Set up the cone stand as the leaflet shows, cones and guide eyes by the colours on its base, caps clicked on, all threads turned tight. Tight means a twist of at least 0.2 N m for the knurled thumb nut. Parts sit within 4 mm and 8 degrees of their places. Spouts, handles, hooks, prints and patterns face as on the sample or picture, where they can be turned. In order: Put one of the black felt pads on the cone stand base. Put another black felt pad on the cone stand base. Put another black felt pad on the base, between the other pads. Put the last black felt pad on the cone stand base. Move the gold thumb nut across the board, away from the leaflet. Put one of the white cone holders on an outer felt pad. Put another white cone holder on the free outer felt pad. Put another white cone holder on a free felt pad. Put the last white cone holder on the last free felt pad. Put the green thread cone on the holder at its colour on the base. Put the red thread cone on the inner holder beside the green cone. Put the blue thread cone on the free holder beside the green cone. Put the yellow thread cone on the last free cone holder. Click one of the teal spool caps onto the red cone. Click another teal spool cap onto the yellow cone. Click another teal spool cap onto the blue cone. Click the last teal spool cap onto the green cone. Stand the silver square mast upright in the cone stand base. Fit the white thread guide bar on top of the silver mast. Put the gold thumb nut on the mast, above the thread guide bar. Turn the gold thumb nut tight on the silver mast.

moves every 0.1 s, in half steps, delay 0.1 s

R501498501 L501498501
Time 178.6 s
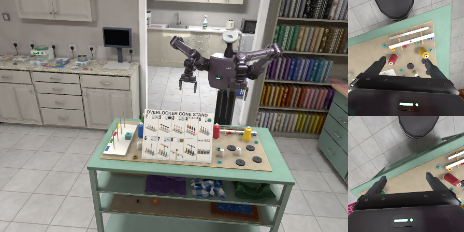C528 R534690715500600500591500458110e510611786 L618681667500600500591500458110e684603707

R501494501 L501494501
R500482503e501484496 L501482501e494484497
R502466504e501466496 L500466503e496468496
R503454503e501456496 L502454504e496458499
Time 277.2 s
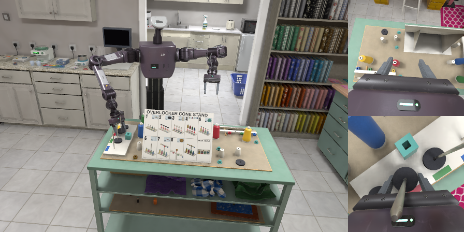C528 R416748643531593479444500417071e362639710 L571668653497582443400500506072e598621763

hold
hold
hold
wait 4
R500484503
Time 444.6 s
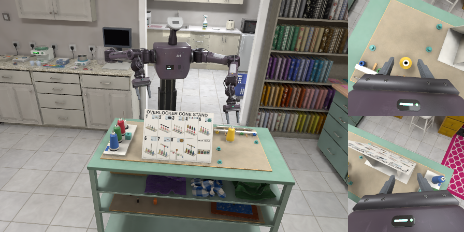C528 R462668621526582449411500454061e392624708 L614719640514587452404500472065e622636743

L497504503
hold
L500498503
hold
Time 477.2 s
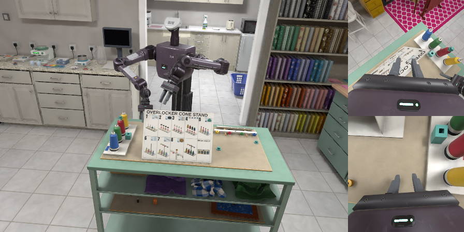C528 R457737668506587451401500489033e398651749 L489669610457582461433500574029e585624666

B499501502
B495506510
B488515523
B480525537
B473534550
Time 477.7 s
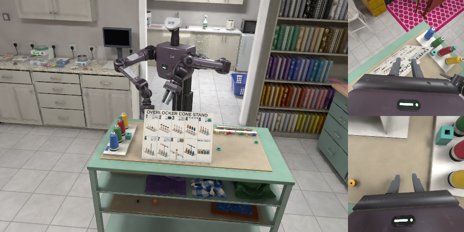C528 R466737667509587451401501484033e408651743 L500669609460582459430501571029e600624672

B468540560
B464544567
B461546570
B461546571
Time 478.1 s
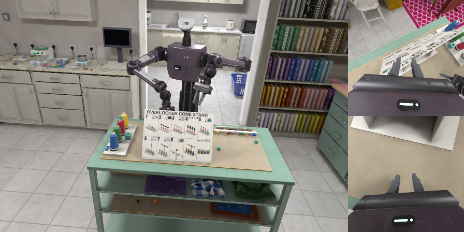C528 R520737663518587454407500463033e441651726 L567669615469582451416500554029e644624696

B462544569
B465540564
B470535556
B476529546
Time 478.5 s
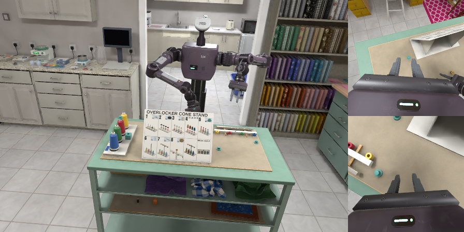C528 R562737670526587458415500447033e476651717 L616669631478581446408500538029e681624726

B483522533
B491513519
hold
hold
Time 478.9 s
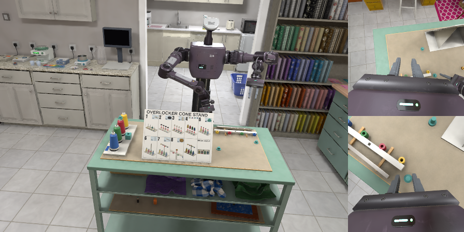C528 R581737675529587460420499440033e489651715 L639669641482581445405500530029e692624738

hold
hold
hold
hold
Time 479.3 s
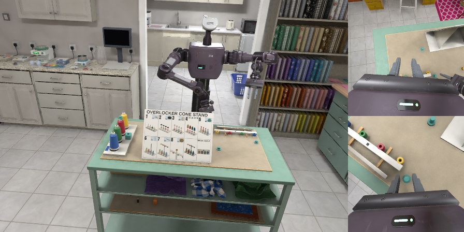C528 R579737675530587460420500440033e488651715 L637669640483582445405500530029e692624738

hold
hold
hold
hold
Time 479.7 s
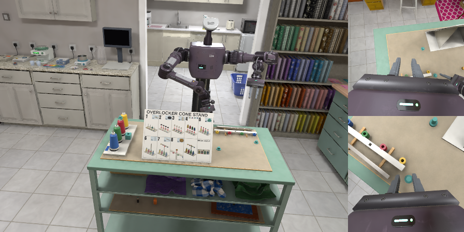C528 R580737675530587460420500440033e489651715 L638669640483582445405500530029e692624738

R500510503
R500518503
R499508501
R496498499
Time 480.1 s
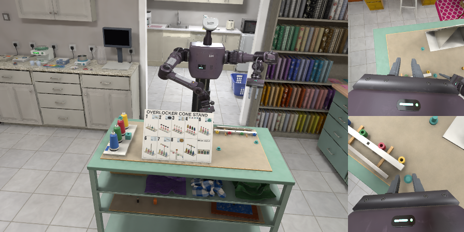C528 R580740675530587460420500440033e489652715 L638669641483582445405500530029e692624738

R493510496499502499500
R491528495
R494526497
R499512501
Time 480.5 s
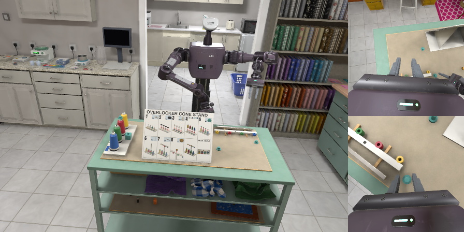C528 R579743674530587460419500441033e489654715 L638669640483582445405500530029e692624738

hold
hold
hold
hold
hold
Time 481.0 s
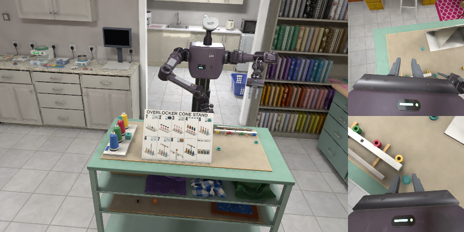C528 R579744674530586460420500441033e489655715 L638669640483582445405500530029e692624738

R497504503500502500500
R497510503
R499518501
R499522501
R500520503
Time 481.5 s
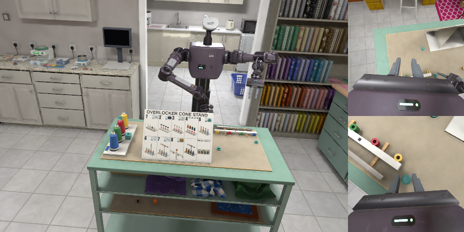C528 R579747674529587459419500441033e490657716 L638669640483582445405500530029e692624738

R500514503
R497508503
R497502503
hold
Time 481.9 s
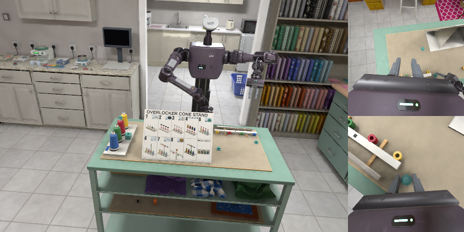C528 R579751674529587459419500441033e490658716 L638669640483582445405500530029e692624738

R499496501500500500477
R499498501
hold
hold
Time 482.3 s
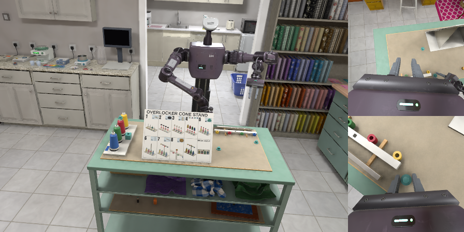C528 R579750674529587459419500441029e491658716 L638669640483582445405500530029e692624738

hold
hold
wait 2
R499482501
R494462503
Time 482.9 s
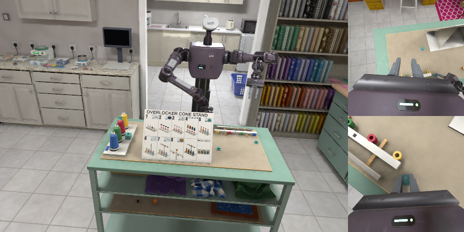C528 R579750674529587460419500441017e490657716 L638669640483582445405500530029e692624738

R477438501500506503500
R455426498499512504500
R424438496499520507500
R399460495499526507500
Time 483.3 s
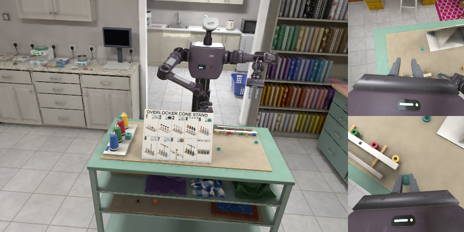C528 R570736673523587457414497449017e483650717 L638669640483582445405500530029e692624738

R390470494499528507500e448472525
R388472496499528507500
R390472497499530507500
R390472497499530507500
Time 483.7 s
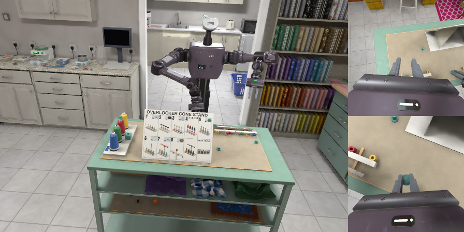C528 R548730672510587453406493466017e470645724 L638669640483582445405500530029e692624738

R390472497499530507500
R390472497500530506500
R391470496499530504500
R391470496497530503500e461480543
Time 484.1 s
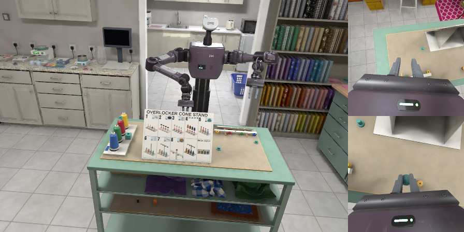C528 R521723670494587451401488491017e460641734 L638669640483582445405500530029e692624738

R391472499497530503500e464478543
R391472499497530503500
R391472499499530501500
R391472499499532501500
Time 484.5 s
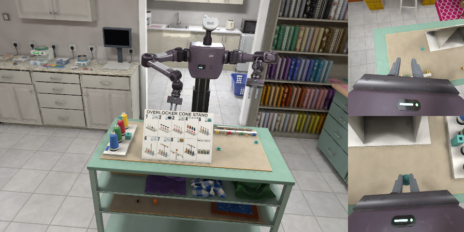C528 R500718669483586452402487511017e452637745 L638669641483582445405500530029e692624738

R392472500497530500500
R394470498496530499500
R392470497497530497500
R394470498497530497500
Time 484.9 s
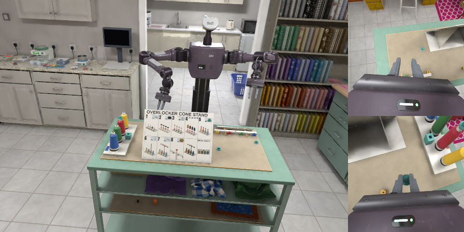C528 R476712668473586456407488534017e446636755 L638669640483582445405500530029e692624738

R394472498497530497500
R395472500497530497500
R395470500497530497500e495490511
R395470500496530496500e497486509
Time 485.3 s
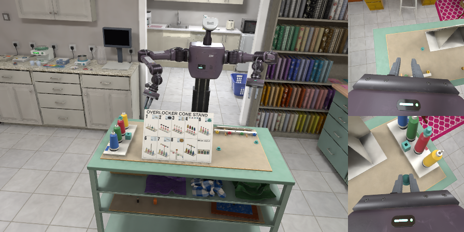C528 R452706667466586462417491555017e444635761 L638669640483582445405500530029e692624738

R395470500496528496500e499492507
R395472500496528496500
R397482498496530496500
R404498500496528496500
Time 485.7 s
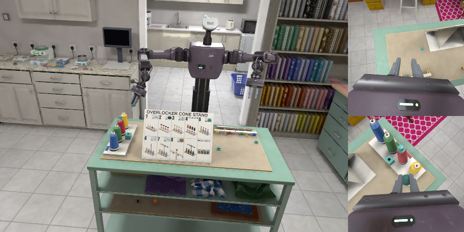C528 R428700667461586467431497572017e444633762 L637668641483582445405500530029e692624738

R431524500496520496500
R460544501497510497500
R486538503
R500520503
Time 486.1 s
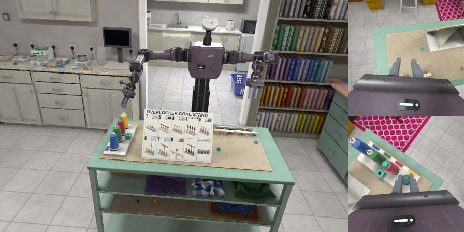C528 R415706666460587471441500581017e445635761 L637669640483582445405500530029e692624738

hold
R504498501500502500500
hold
R501498501500500500500
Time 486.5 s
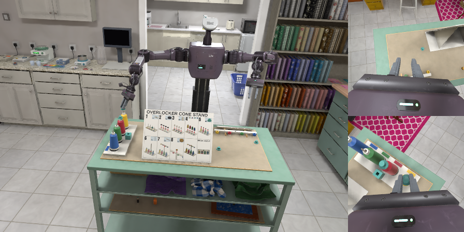C528 R415708666460587471441500581017e445635760 L637668641483582445405500530029e692624738

hold
hold
hold
hold
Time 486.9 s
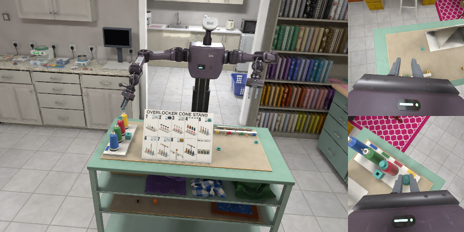C528 R415708666460587471441500581017e445635760 L637669640483582445405500530029e692624738

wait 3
R504502501
R507504498
R507506498
R506508500
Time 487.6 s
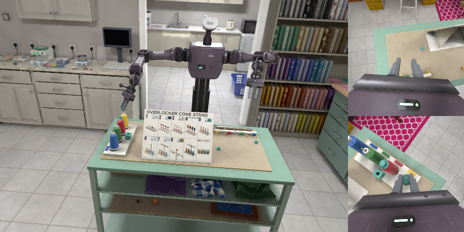C528 R416709665460587471441500581017e445636760 L637669640483582445405500530029e692624738

R503510503
R501508501
R501508501
R503508503
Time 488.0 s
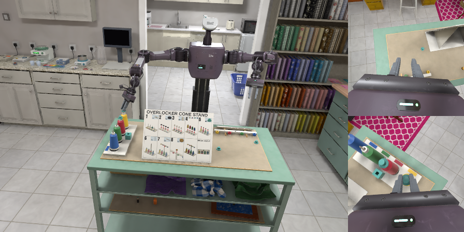C528 R416712665460587471441500581017e445636759 L637669641483582445405500530029e692624738

R501510501
R501510501
R503508503
R503508503
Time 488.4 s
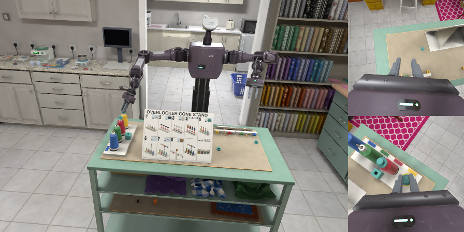C528 R416714665459586471441500581017e445637759 L637668641483582445405500530029e692624738

R501514501
R501518501
R501522501
R501526501
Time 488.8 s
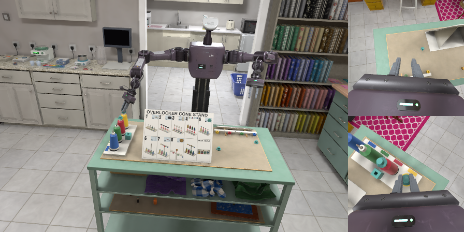C528 R416714666459586470442500581017e445637759 L638668641483581445405500530029e692624738

R501532501
R501536501
R501542501
R501546501503498497500
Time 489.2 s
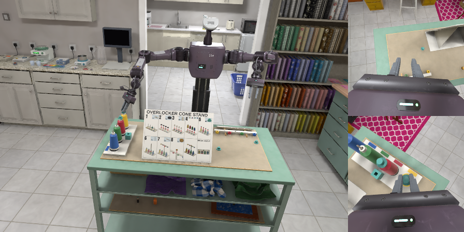C528 R416714666457585469442500582017e445637758 L638668641482581445405500530029e692624738

R494506497500500500500
R494506497501500499504
hold
hold
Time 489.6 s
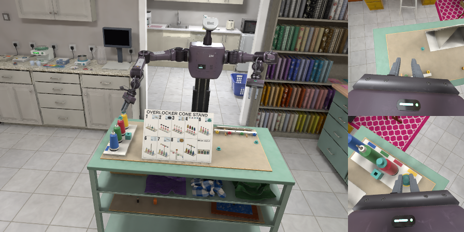C528 R416714666458586470442500582017e445637759 L638669640483582445405500530029e692624738

hold
hold
R497502500500500500500
hold
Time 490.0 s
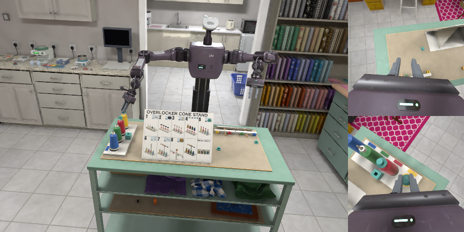C528 R416714666458586470442500582017e445637759 L638668641483582445405500530029e692624738

L499500501
hold
R500498503
hold
hold
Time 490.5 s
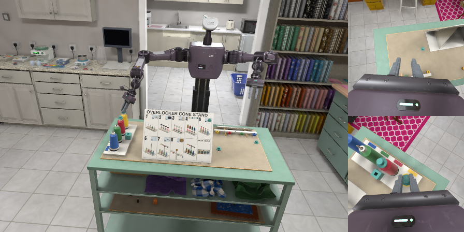C528 R416714666458586470442500582017e445637760 L637669640483582445405500530029e692624738

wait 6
R502498504500500500513
hold
hold
hold
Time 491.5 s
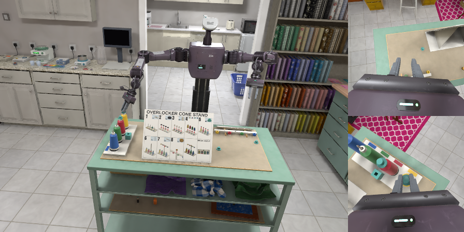C528 R416714666458586470442500582030e445637760 L637669640483582445405500530029e692624738

hold
R503498500
R501494499 L503504503500498500504
R499484499 L506516500500494500500
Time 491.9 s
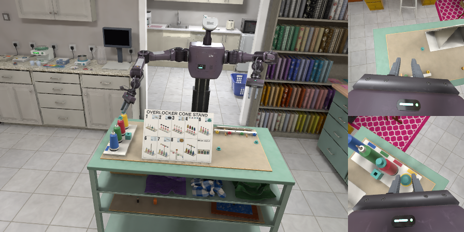C528 R416714666458586470442500582030e445637760 L637669640483582445405500530029e692624738

R499466499 L511530500501486501500
R506436497500496500500 L520552497501476501500
R521420495500490500500 L525570497503468500500
R551428490499480501500 L528578496503464500500
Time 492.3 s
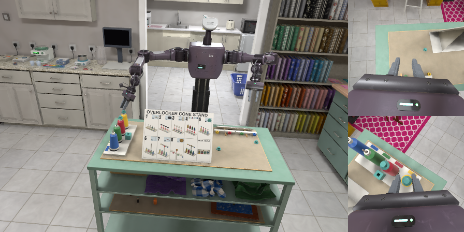C528 R416704665459586469440501580030e444635761 L640678639490582444401500516033e692627737

R573446484499470501500 L530580495501462501500
R582458481499464501500 L530582495501462501500
R583464480497464500500 L528582496503462500500
R583468482497464500500 L528580496503462500500e477518467
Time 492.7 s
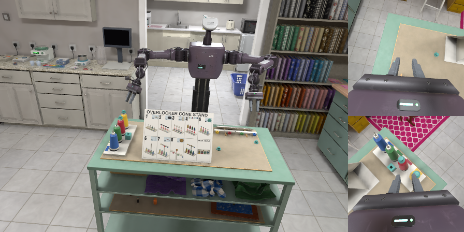C528 R432692661466585459423501564030e444633763 L647696638506584445401499487033e689632733

R583466482497464500500 L528578496504462501500e472518465
R583466482499464501500 L527578498501464501500e474522467
R584466481499464501500e507486484 L527580498501464501500
R584464481497464500500e505486480 L527580498503462500500
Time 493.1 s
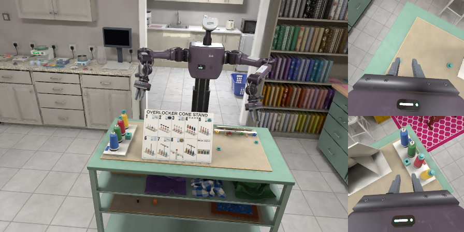C528 R450686657478584450409501541030e444632762 L652714637520585451409499460033e684636726

R586464482497464500500 L527580498503462500500
R584468484499464499500 L527580498503464500500
R584466484497464500500 L524578501503466500500
R584464484499464501500 L518572501501476501500
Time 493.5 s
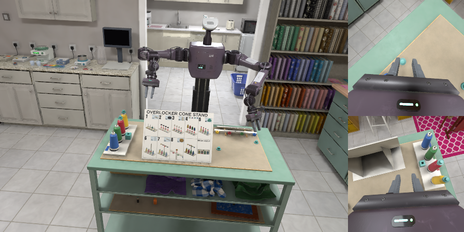C528 R469678652493583445401501514030e446630758 L658733636533586461424500435033e675644719

R583464485499466501500 L511560503501486501500
R582466487497466500500 L506536503500494500500
R573470490497468500500 L501514501
R552478494500478500500e513486474 L500502503
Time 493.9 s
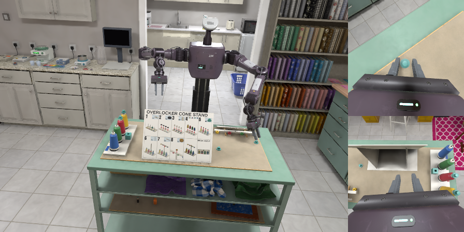C528 R487671648507582443401500487030e448628752 L660744636536587465431500428033e671649717

R531486496500486500500
R514492500 L500498503
R504498501
hold
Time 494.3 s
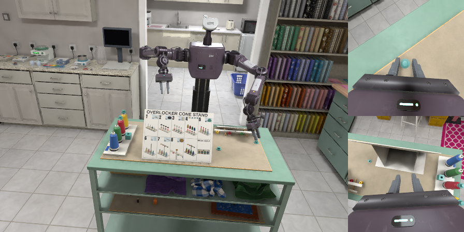C528 R493668648512582444402500479030e449627750 L660744636536586465430500428033e671649717

hold
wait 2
L503498503
hold
hold
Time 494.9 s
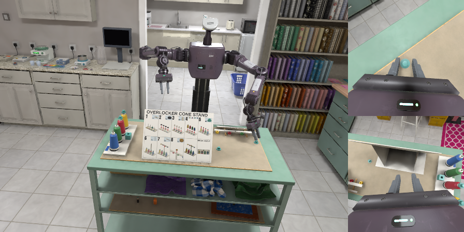C528 R493669647512582444402500479030e449627750 L661744636536587465430500428033e672649717

L503502503
L506508503
L506518503499498501500
L500522503
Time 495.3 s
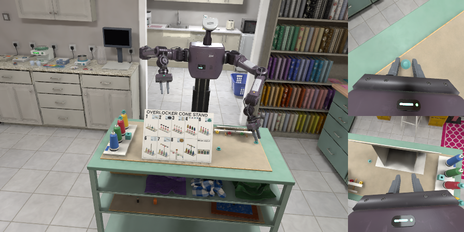C528 R493669647512582444402500479030e449627750 L661747636536587465431500428033e671650717

L499520501500500500500
L500514503
L500506503
hold
